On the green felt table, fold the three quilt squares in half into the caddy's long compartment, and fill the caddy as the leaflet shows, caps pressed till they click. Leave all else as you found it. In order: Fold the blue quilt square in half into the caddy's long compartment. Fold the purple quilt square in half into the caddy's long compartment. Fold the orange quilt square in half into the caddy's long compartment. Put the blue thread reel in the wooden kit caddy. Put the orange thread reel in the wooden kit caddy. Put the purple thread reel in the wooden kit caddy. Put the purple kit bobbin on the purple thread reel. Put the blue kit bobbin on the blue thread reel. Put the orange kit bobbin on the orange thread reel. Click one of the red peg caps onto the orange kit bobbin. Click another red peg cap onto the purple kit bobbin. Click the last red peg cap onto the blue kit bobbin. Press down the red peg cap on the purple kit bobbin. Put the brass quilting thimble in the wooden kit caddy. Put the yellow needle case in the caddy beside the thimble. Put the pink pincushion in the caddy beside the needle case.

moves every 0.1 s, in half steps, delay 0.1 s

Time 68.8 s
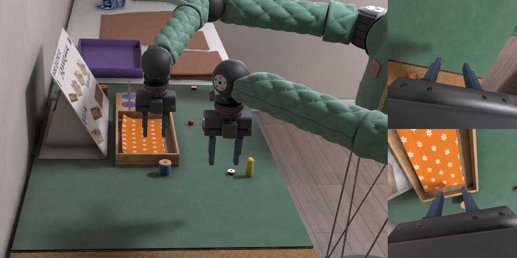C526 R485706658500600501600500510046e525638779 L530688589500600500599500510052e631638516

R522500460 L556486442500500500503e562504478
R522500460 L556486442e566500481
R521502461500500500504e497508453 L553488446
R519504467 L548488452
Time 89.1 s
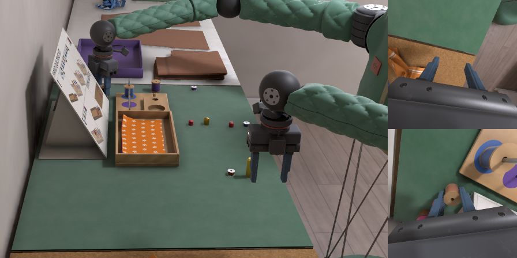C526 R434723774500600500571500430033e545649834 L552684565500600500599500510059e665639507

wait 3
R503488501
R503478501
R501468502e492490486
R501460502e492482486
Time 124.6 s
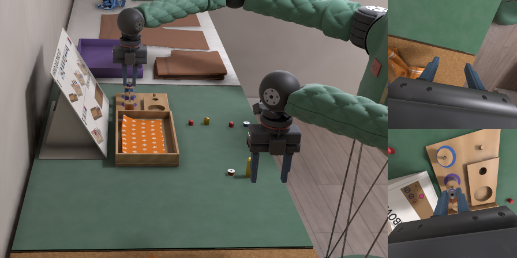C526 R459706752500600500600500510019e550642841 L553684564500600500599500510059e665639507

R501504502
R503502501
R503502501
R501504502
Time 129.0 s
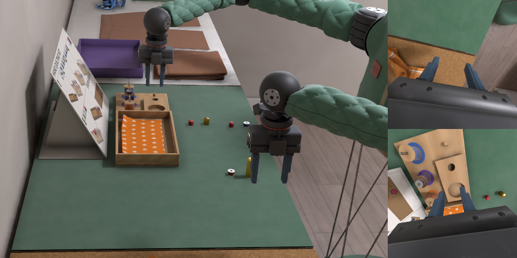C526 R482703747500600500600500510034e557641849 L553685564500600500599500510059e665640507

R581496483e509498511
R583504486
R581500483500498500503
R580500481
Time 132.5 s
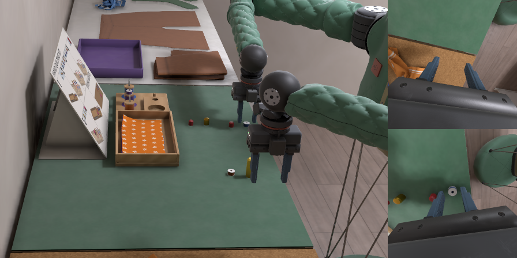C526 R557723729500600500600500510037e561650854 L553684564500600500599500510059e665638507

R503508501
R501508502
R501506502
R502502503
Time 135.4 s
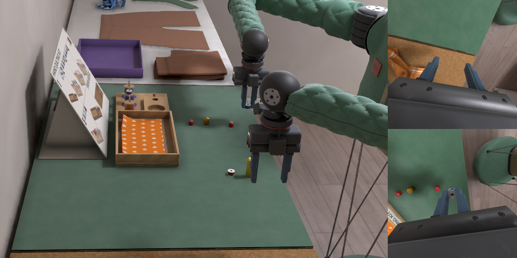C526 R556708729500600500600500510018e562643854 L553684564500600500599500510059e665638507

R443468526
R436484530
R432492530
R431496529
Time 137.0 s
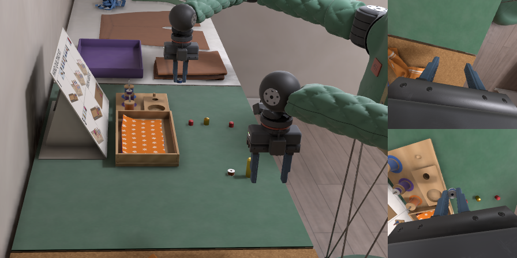C526 R499700753501600500600499510018e567641859 L553685565500600500599500510059e665639507

R434498529
R432496528
R434496527
R434496529e474496474
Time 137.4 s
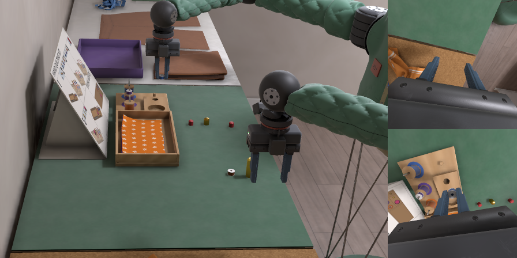C526 R484699759501600500600499510018e564641857 L553684565500600500599500510059e665639507

R430496532
R432494528
R437498527
R443498526
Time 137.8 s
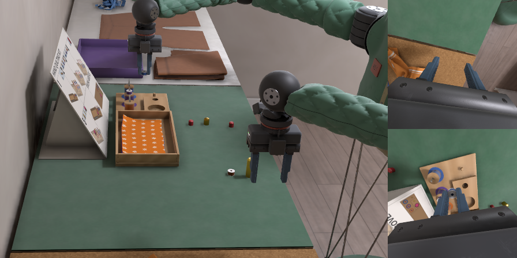C526 R468699765501600500600499510018e560641853 L553684565500600500599500510059e665639507

R452500521
R471512513
R488524507e485508483
R498524504e486506485
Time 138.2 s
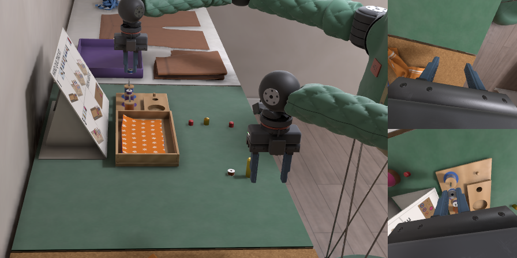C526 R458700770500600500600500510018e557642849 L552684565500600500599500510059e665639507

R503516501 Le485504502
R503508501
hold
hold
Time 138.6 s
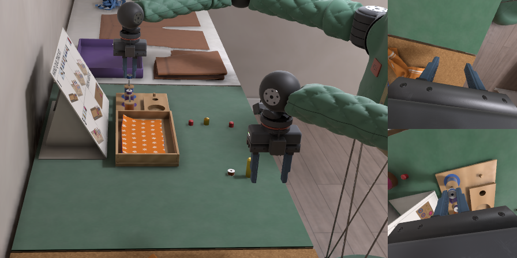C526 R457705770500600500600500510018e557643849 L553684565500600500599500510059e665639507

hold
R503498501
hold
R502498499
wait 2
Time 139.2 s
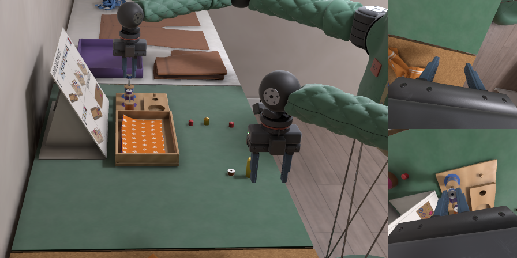C526 R457705770500600500600500510018e557643849 L553684565500600500599500510059e665639507

hold
R503498501
R503500501
R503502501
R503502501
R501504502
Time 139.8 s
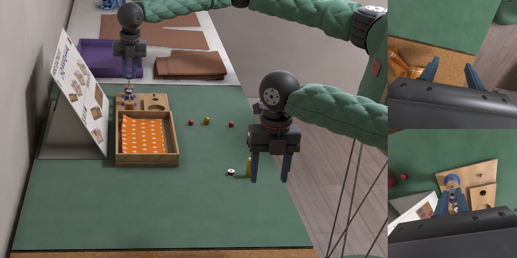C526 R457706770500600500600500510018e557643849 L553684565500600500599500510059e665639507

R501504502
R503504501
R503504501
R503504501
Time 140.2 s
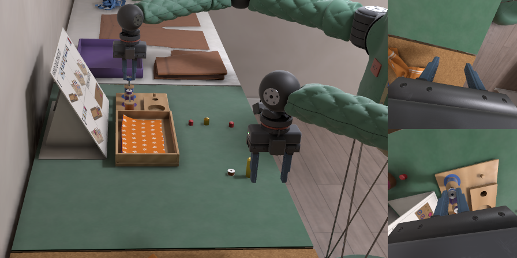C526 R457707770500600500600500510018e557644849 L552684565500600500599500510059e665639507

R503504501
R503504501
R501504502
R501504502
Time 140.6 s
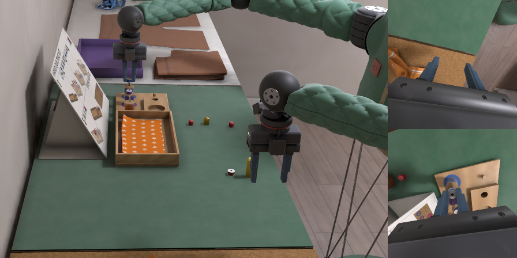C526 R457708770500600500600500510018e557644849 L552684565500600500599500510059e665639507

R503504501e490496487
R502502499e491500489
R503502501e491508489
R503504501e491508489
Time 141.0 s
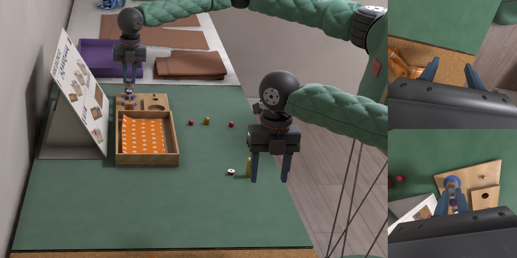C526 R457710770500600500600500510018e557644849 L552684565500600500599500510059e665638507

R501504502e491508489
R501504502e491506489
R503504501e490502487
R503504501e491502489
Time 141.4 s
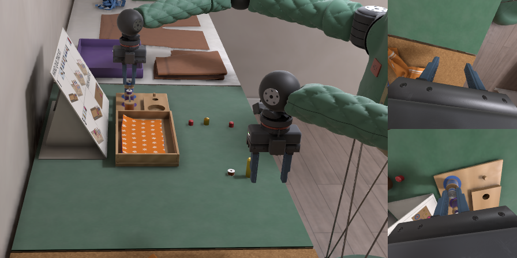C526 R457711770500600500600500510018e557645849 L552684565500600500599500510059e665639507

R502502499e491508489
R500502500
R501504502
R503498501
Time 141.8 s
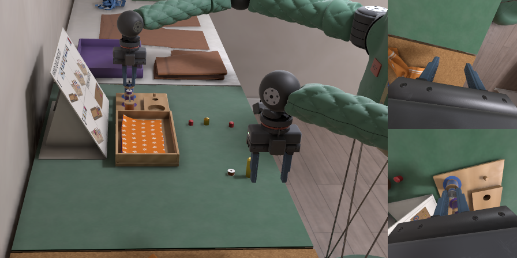C526 R457712770500600500600500510018e556645848 L553684565500600500599500510059e665639507

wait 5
R501498502500500500514
hold
hold
hold
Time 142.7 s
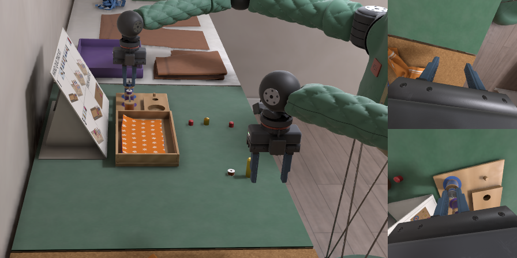C526 R457712770500600500600500510018e556645849 L553684565500600500599500510059e665639507

hold
hold
R503496501
hold
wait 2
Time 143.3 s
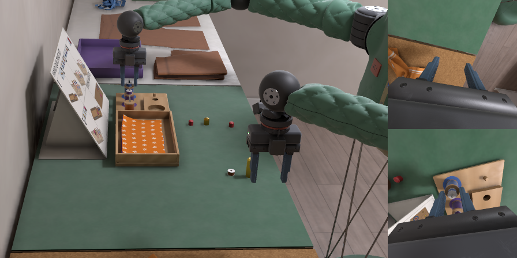C526 R457712770500600500600500510032e556645849 L553684565500600500599500510059e665639507

R501486502
R501474502
R503462501
R505454497500498500500
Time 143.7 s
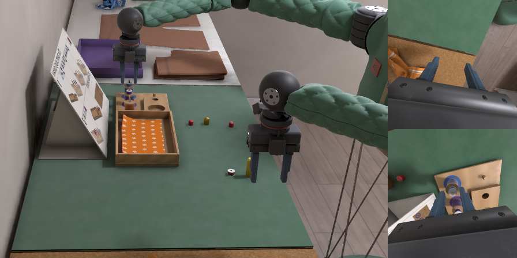C526 R457709770500600500600500510032e557644849 L552684565500600500599500510059e665639507

R513450483
R524452466
R537470449e489490486
R545490439e483496480
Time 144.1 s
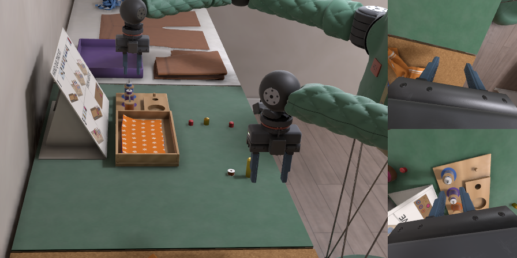C526 R461699764500600500599500510032e557641849 L553684565500600500599500510059e665639507

R547498436e482502478
R547500436e481502477
R544500438e480502475
R542496439e479500473
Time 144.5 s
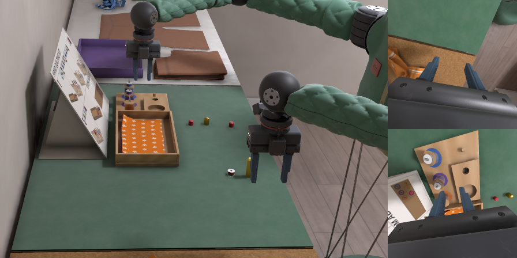C526 R471700750500600500599500510032e555640846 L553684564500600500599500510059e665639507

R545498437e478502472
R546498438e477502470
R549500434e476504468
R547500436e474506466
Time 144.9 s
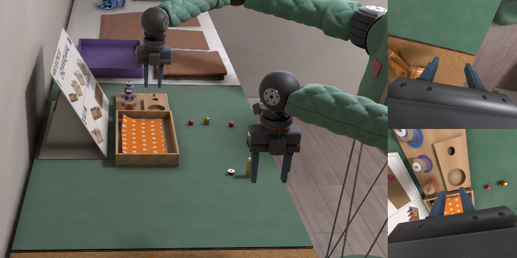C526 R481700734500600500599500510032e550639841 L553684564500600500599500510059e665638507

R547500436e474504462
R543498440e474500462 Le485508502
R546500438e474504462
R545496437498500501500e473502460
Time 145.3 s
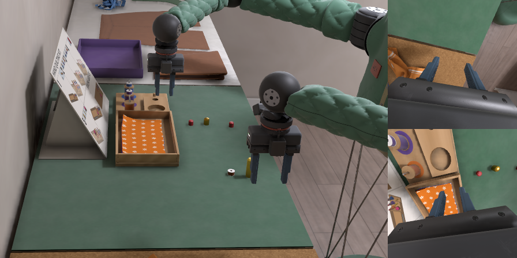C526 R490700721500600500599500510032e547640836 L552684564500600500599500510059e665640507

R546502438e472508454
R543498440e472500451
R546502438
R544494435
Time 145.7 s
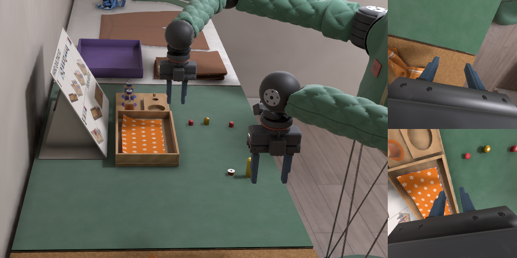C526 R499701707499600500599501510032e542639828 L553684564500600500599500510059e665639507

R547498436
R546500438
R546500438e473498441
R545498439
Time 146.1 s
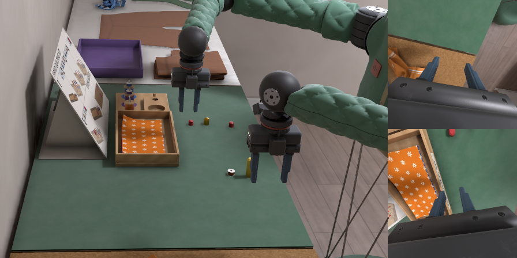C526 R509701693499600500599501510032e536639818 L553684564500600500599500510059e665639507

R546498438
R547500436
R544498438
R545498439e479500435
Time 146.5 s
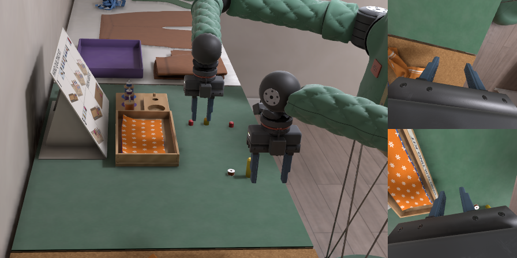C526 R519701678499600500599501510032e531638806 L553684564500600500599500510059e665639507

R545500439
R546498438
R549498434
R547498436
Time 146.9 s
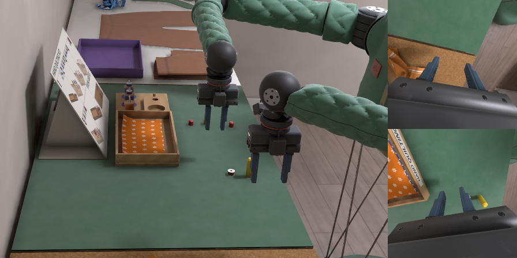C526 R528701664499600500599501510032e527638792 L553684564500600500599500510059e665639507

R545500437e486504424
R542502443e489504429
R536520452e492516437
R531540462e493528448
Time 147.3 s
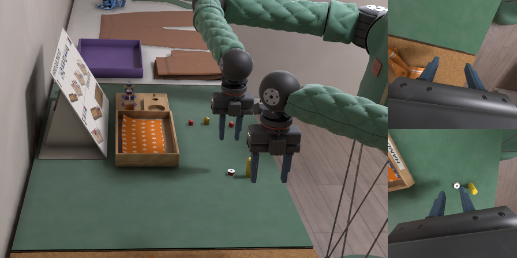C526 R538702650499600500599501510032e524638777 L553684564500600500599500510059e665639507

R516548481
R506550494
R501548502
R502540503
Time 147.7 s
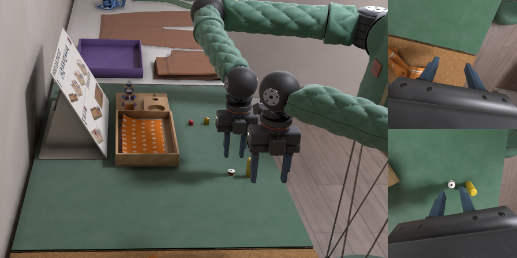C526 R540714646500600500599500510032e523643771 L552684564500600500599500510059e665639507

R502526503
R501516502
R501508502
hold
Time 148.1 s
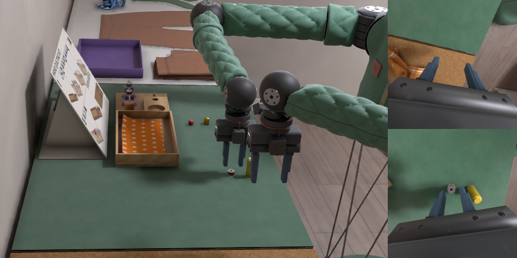C526 R540719646500600500599500510032e523648770 L553684564500600500599500510059e665639507

hold
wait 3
R500496504
hold
hold
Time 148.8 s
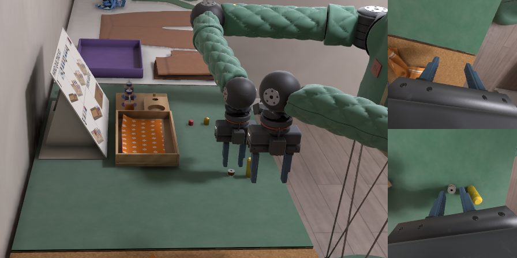C526 R540720646500600500599500510032e523648771 L553684564500600500599500510059e665639507

hold
R502500499
R501504497
R499506498
R500506500
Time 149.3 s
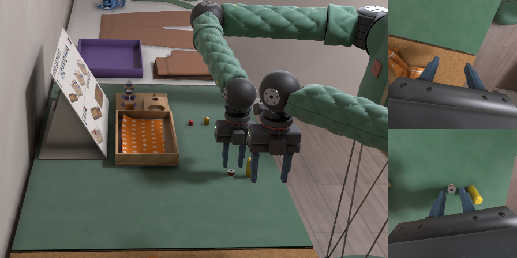C526 R540720646500600500599500510032e523648770 L553684564500600500599500510059e665639507

R501508502500502500500
R501510502
R501508502
R501508502
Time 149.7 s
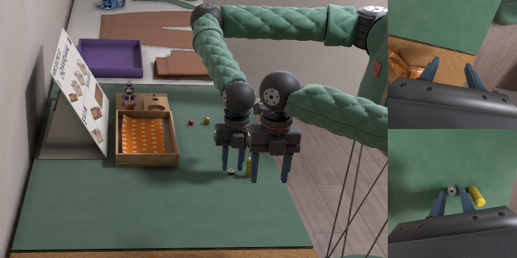C526 R540723646500600500600500510032e523650770 L553684564500600500599500510059e665639507

R501508502
R501510502
R502508503e500506496
hold
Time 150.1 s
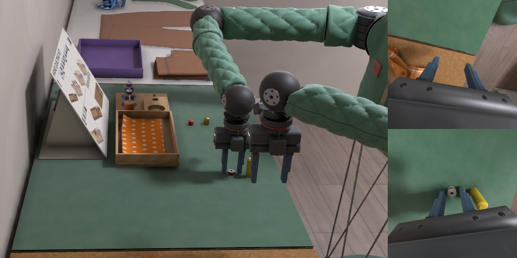C526 R540725646500600500600500510032e523651770 L553684564500600500599500510059e665639507

R501498502
R501498502
hold
R501496502500500500494
hold
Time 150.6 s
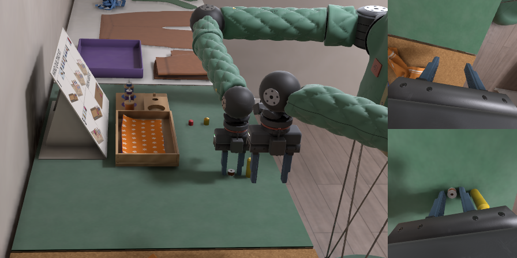C526 R540726646500600500600500510032e523651769 L553684564500600500599500510059e665639507

hold
R502498503500500500494
hold
R501496502500500500494
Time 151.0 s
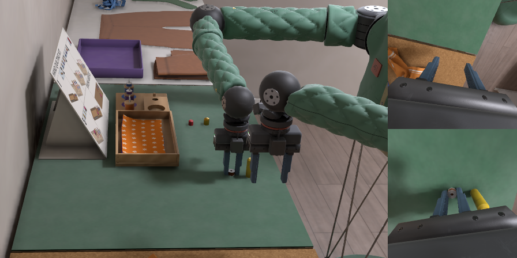C526 R540726646500600500600500510020e523651769 L553684564500600500599500510059e665639507

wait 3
R501498502500500500494
hold
hold
R502496503
R502486503
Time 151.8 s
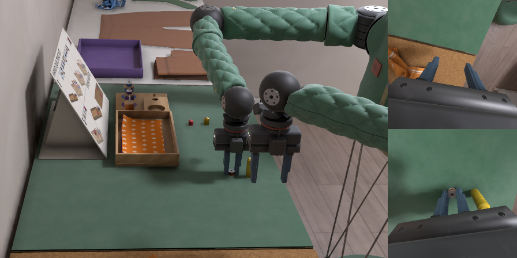C526 R540726646500600500600500510018e523651769 L553684564500600500599500510059e665639507

R501474502
R501462502
R501452502
R501440502
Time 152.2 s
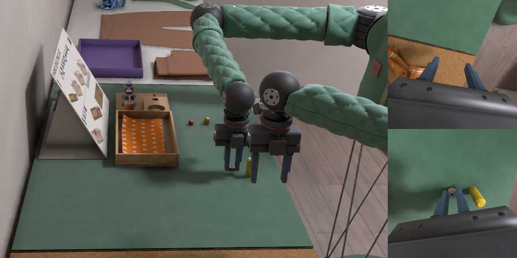C526 R540721646500600500600500510018e523649770 L553684564500600500599500510059e665639507

R500430504499498498500e501468502 Le491502501
R493426511e501464513
R483430522e503468520
R469450538
